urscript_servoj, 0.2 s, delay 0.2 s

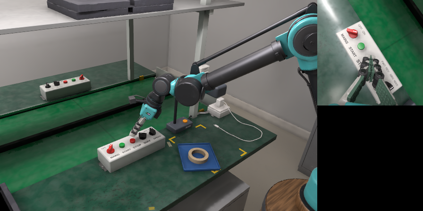R joints -28 29 126 9 64 159, 851 347 131, 32 34 -89, 73 -68 0, 0. Camera 93 844 765, 67 -56 -49, -62 -78 3
servoj([-0.4923, 0.5017, 2.1979, 0.1656, 1.1139, 2.7780])
rq_move(255)

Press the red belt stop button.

servoj([-0.4715, 0.3383, 2.0648, 0.1745, 1.1134, 2.7545])
rq_move(167)
